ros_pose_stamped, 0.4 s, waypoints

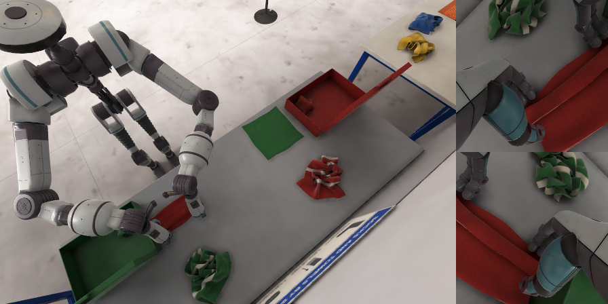R 759 -120 861, -38 -5 -92, 92 12 -38, 56, tips 21 20 154, 30 96 154, 6 96 154. L 760 81 861, -37 6 -93, -92 13 38, 55, tips 22 -20 153, 30 -96 155, 6 -96 154. Base. Camera 1099 145 1988, -38 20 -90, 59 80 -7
right_pose: {position: {x: 0.7593, y: -0.1195, z: 0.8610}, orientation: {x: -0.646, y: -0.738, z: 0.146, w: 0.130}}
right_gripper: {position: 0.0557}
right_thumb: {thumb_x: 0.0212, thumb_y: 0.0197, thumb_z: 0.1535}
right_index: {index_x: 0.0299, index_y: 0.0956, index_z: 0.1544}
right_middle: {middle_x: 0.0056, middle_y: 0.0960, middle_z: 0.1542}
left_pose: {position: {x: 0.7597, y: 0.0811, z: 0.8614}, orientation: {x: 0.643, y: -0.741, z: -0.147, w: 0.124}}
left_gripper: {position: 0.0553}
left_thumb: {thumb_x: 0.0215, thumb_y: -0.0203, thumb_z: 0.1528}
left_index: {index_x: 0.0297, index_y: -0.0960, index_z: 0.1547}
left_middle: {middle_x: 0.0056, middle_y: -0.0958, middle_z: 0.1542}
base: {forward: 0.0000, left: 0.0000, turn_left: 0.000}

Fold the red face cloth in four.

right_pose: {position: {x: 0.7596, y: -0.1196, z: 0.9189}, orientation: {x: -0.649, y: -0.735, z: 0.144, w: 0.130}}
right_thumb: {thumb_x: 0.0212, thumb_y: 0.0199, thumb_z: 0.1535}
right_index: {index_x: 0.0296, index_y: 0.0957, index_z: 0.1551}
right_middle: {middle_x: 0.0057, middle_y: 0.0964, middle_z: 0.1548}
left_pose: {position: {x: 0.7593, y: 0.0808, z: 0.9193}, orientation: {x: 0.643, y: -0.742, z: -0.147, w: 0.124}}
left_gripper: {position: 0.0547}
left_thumb: {thumb_x: 0.0214, thumb_y: -0.0201, thumb_z: 0.1528}
left_index: {index_x: 0.0298, index_y: -0.0957, index_z: 0.1540}
left_middle: {middle_x: 0.0056, middle_y: -0.0959, middle_z: 0.1541}
base: {forward: 0.0001, left: 0.0002, turn_left: 0.000}
